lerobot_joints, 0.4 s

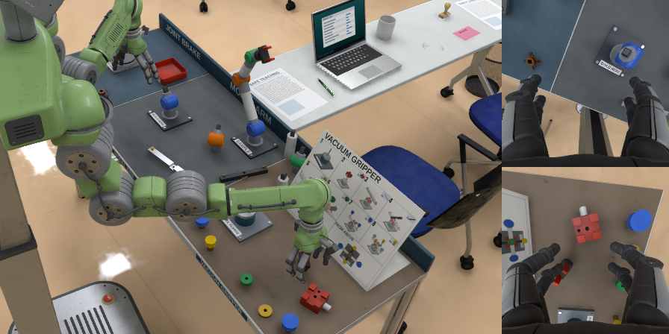R joints 24 15 64 18 136 111 -74, 564 -453 114, 3 -16 -99, -97 -23 1, 74, tips 18 -45 147, 18 45 147, -18 45 147, -18 -45 147. L joints 38 -7 85 34 125 143 -152, 440 476 186, 3 0 -100, 53 -85 1, 126, tips 18 74 147, 18 -74 147, -18 -74 147, -18 74 147. Torso joints 741. Base. Camera -128 -1156 1400, 40 60 -70, 87 -49 7
{"right_j1.pos": 24.4, "right_j2.pos": 14.6, "right_j3.pos": 63.5, "right_j4.pos": 18.2, "right_j5.pos": 136.2, "right_j6.pos": 110.9, "right_j7.pos": -74.4, "right_grip.pos": 59, "right_thumb_x.pos": 18.4, "right_thumb_y.pos": -45.1, "right_thumb_z.pos": 146.7, "right_index_x.pos": 18.4, "right_index_y.pos": 45.2, "right_index_z.pos": 146.9, "right_middle_x.pos": -18.4, "right_middle_y.pos": 45.1, "right_middle_z.pos": 146.9, "right_ring_x.pos": -18.4, "right_ring_y.pos": -45.1, "right_ring_z.pos": 146.5, "left_j1.pos": 38.4, "left_j2.pos": -7.5, "left_j3.pos": 85.1, "left_j4.pos": 33.9, "left_j5.pos": 125.2, "left_j6.pos": 142.5, "left_j7.pos": -152.0, "left_grip.pos": 100, "left_thumb_x.pos": 18.4, "left_thumb_y.pos": 74.0, "left_thumb_z.pos": 146.6, "left_index_x.pos": 18.4, "left_index_y.pos": -74.1, "left_index_z.pos": 146.5, "left_middle_x.pos": -18.4, "left_middle_y.pos": -74.1, "left_middle_z.pos": 146.5, "left_ring_x.pos": -18.4, "left_ring_y.pos": 74.1, "left_ring_z.pos": 146.5, "t1.pos": 741.2, "forward.pos": 0.0, "left.pos": 0.0, "turn_left.pos": 0.0}

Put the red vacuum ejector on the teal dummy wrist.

{"right_j1.pos": 31.2, "right_j2.pos": 33.4, "right_j3.pos": 42.7, "right_j4.pos": 10.4, "right_j5.pos": 146.7, "right_j6.pos": 103.9, "right_j7.pos": -87.4, "right_grip.pos": 59, "right_thumb_x.pos": 18.4, "right_thumb_y.pos": -44.8, "right_thumb_z.pos": 147.2, "right_index_x.pos": 18.4, "right_index_y.pos": 45.5, "right_index_z.pos": 146.9, "right_middle_x.pos": -18.4, "right_middle_y.pos": 45.5, "right_middle_z.pos": 146.9, "right_ring_x.pos": -18.4, "right_ring_y.pos": -45.3, "right_ring_z.pos": 147.0, "left_j1.pos": 38.4, "left_j2.pos": -7.5, "left_j3.pos": 85.2, "left_j4.pos": 33.9, "left_j5.pos": 125.1, "left_j6.pos": 142.5, "left_j7.pos": -152.1, "left_grip.pos": 100, "left_thumb_x.pos": 18.4, "left_thumb_y.pos": 74.0, "left_thumb_z.pos": 146.6, "left_index_x.pos": 18.4, "left_index_y.pos": -74.1, "left_index_z.pos": 146.5, "left_middle_x.pos": -18.4, "left_middle_y.pos": -74.1, "left_middle_z.pos": 146.5, "left_ring_x.pos": -18.4, "left_ring_y.pos": 74.1, "left_ring_z.pos": 146.5, "t1.pos": 741.2, "forward.pos": -0.1, "left.pos": 0.0, "turn_left.pos": 0.0}
